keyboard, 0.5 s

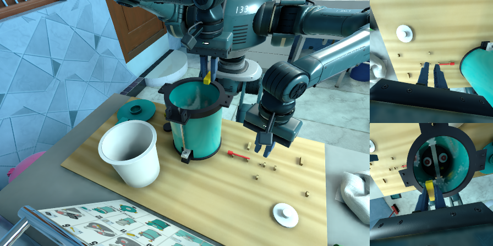R 45 302 502, 0 100 1, -90 -1 43, 15. L 169 422 314, 0 100 0, -74 0 68, 14. Base. Camera 583, -6 70 72, 100 9 0

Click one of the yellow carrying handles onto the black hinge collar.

R> d44 f12 s53 x15
